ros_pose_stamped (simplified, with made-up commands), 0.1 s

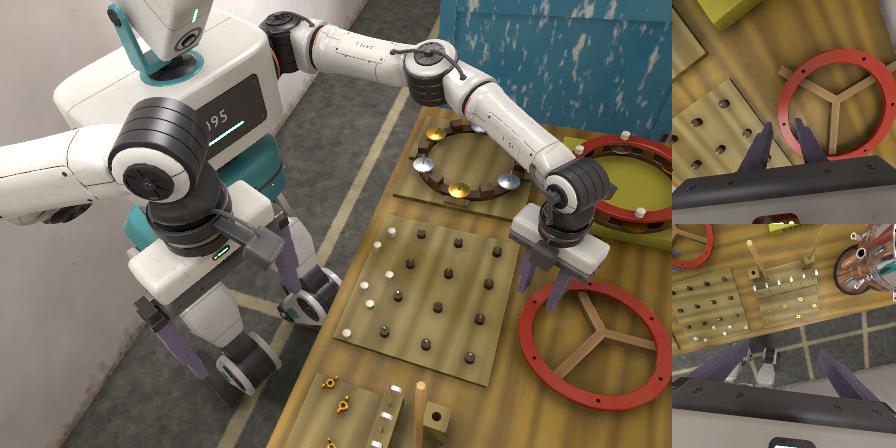R 470 -200 318, 0 0 -100, 0 -100 0, 128. L 646 219 47, 0 0 -100, 100 -4 0, 42. Base. Camera 782 -298 820, -50 41 -76, 72 69 -11
right_pose: {position: {x: 0.4700, y: -0.1999, z: 0.3181}, orientation: {x: -1.000, y: 0.001, z: 0.000, w: 0.000}}
right_gripper: {position: 0.1280}
left_pose: {position: {x: 0.6457, y: 0.2189, z: 0.0471}, orientation: {x: 0.722, y: 0.692, z: 0.001, w: 0.001}}
left_gripper: {position: 0.0415}
base: {forward: 0.0000, left: 0.0000, turn_left: 0.000}

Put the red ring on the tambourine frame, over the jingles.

right_pose: {position: {x: 0.4700, y: -0.2000, z: 0.3181}, orientation: {x: -1.000, y: 0.001, z: 0.000, w: 0.000}}
left_pose: {position: {x: 0.6451, y: 0.2200, z: 0.0442}, orientation: {x: 0.722, y: 0.692, z: 0.001, w: 0.001}}
